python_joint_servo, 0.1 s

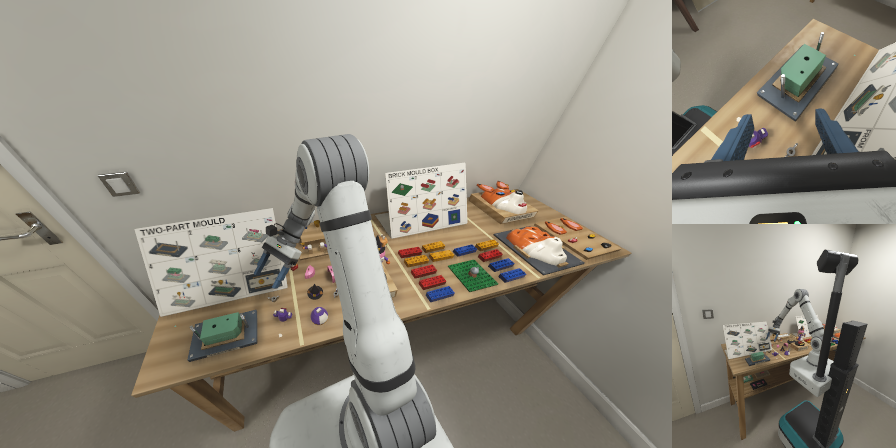R joints -1 32 109 43 74 29, 485 157 149, -38 65 -66, 83 56 8, 70. Torso joints 492. Base. Camera 3 118 715, 72 -29 -63, -37 -93 0
arm.servo_j([-0.023, 0.566, 1.894, 0.759, 1.285, 0.509])
arm.gripper.move(0.070)
torso.move(0.492)
base.move(0.000, 0.000, 0.000)

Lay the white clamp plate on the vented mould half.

arm.servo_j([0.023, 0.660, 1.702, 0.561, 1.483, 0.362])
base.move(0.000, 0.000, 0.001)
